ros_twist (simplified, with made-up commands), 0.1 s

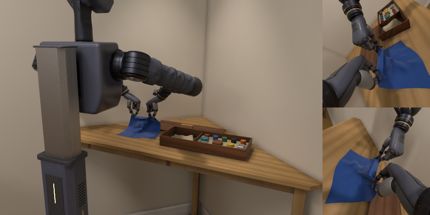R 582 -54 97, 0 0 -100, 21 98 0, 0, tips 14 40 123, 16 55 124, 7 45 62, -10 43 56, -22 42 51. L 588 74 97, 0 0 -100, -31 95 0, 0, tips 16 -41 122, 17 -55 123, 7 -45 63, -10 -43 56, -22 -41 51. Base. Camera -895 -743 550, 89 38 -24, 40 -92 1

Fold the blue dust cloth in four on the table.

right_twist: {linear: {x: -0.036, y: -0.003, z: -0.002}, angular: {x: 0.00, y: 0.00, z: 0.09}}
right_gripper: {position: 0.000}
right_thumb: {thumb_x: 0.000, thumb_y: 0.000, thumb_z: 0.000}
right_index: {index_x: 0.000, index_y: 0.000, index_z: 0.000}
right_middle: {middle_x: 0.000, middle_y: 0.000, middle_z: 0.000}
right_ring: {ring_x: 0.000, ring_y: 0.000, ring_z: 0.000}
right_little: {little_x: 0.000, little_y: 0.000, little_z: 0.000}
left_twist: {linear: {x: -0.038, y: -0.005, z: -0.001}, angular: {x: 0.00, y: 0.00, z: 0.00}}
left_gripper: {position: 0.000}
left_thumb: {thumb_x: 0.000, thumb_y: 0.000, thumb_z: 0.000}
left_index: {index_x: 0.000, index_y: 0.000, index_z: 0.000}
left_middle: {middle_x: 0.000, middle_y: 0.000, middle_z: 0.000}
left_ring: {ring_x: 0.000, ring_y: 0.000, ring_z: 0.000}
left_little: {little_x: 0.000, little_y: 0.000, little_z: 0.000}
cmd_vel: {linear: {x: 0.000, y: 0.000}, angular: {z: 0.00}}
